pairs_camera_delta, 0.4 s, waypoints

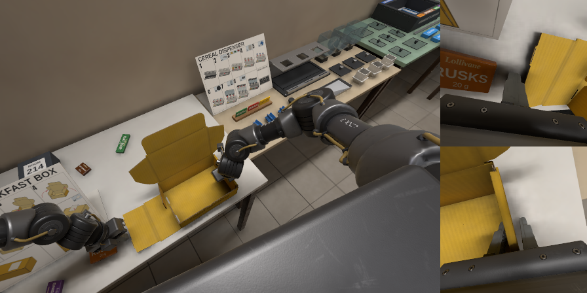R 15 111 877, -9 24 97, 85 -49 20, 23. L -337 320 738, 21 46 87, 82 -57 11, 0. Base. Camera 802, 0 -58 -81

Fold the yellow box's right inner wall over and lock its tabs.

R: position x=-5 y=-4 z=-6 rotation rx=-1.1 ry=-7.1 rz=+2.2 grip=+9 | L: position x=+0 y=-1 z=+1 rotation rx=-0.1 ry=+0.0 rz=+0.0 grip=+1 | base forward=+0 left=+0 turn_left=+0.0
